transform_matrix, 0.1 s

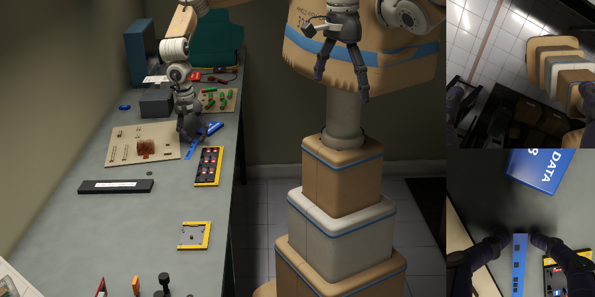R 351 -326 19, -9 7 -99, -78 62 11, 22, tips 0 -19 147, 0 19 147. L 260 304 375, 0 0 -100, 0 -100 0, 126, tips 0 75 146, 0 -74 147. Base. Camera 853 1050 730, -35 -81 -46, -90 43 -8
right matrix: -0.622 -0.778 -0.089 0.351 -0.783 0.618 0.071 -0.326 0.000 0.114 -0.993 0.019; gripper: 0.022; thumb: 0.000 -0.019 0.147; index: 0.000 0.019 0.147
left matrix: 1.000 0.000 -0.002 0.260 0.000 -1.000 0.001 0.304 -0.002 -0.001 -1.000 0.375; gripper: 0.126; thumb: 0.000 0.075 0.146; index: 0.000 -0.074 0.147
base: 0.000 0.000 0.000

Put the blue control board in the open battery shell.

right matrix: -0.622 -0.777 -0.099 0.349 -0.783 0.616 0.086 -0.324 -0.006 0.131 -0.991 0.019; gripper: 0.009; thumb: 0.000 -0.013 0.147; index: 0.000 0.013 0.147
left matrix: 1.000 0.000 -0.001 0.260 0.000 -1.000 0.001 0.304 -0.001 -0.001 -1.000 0.375
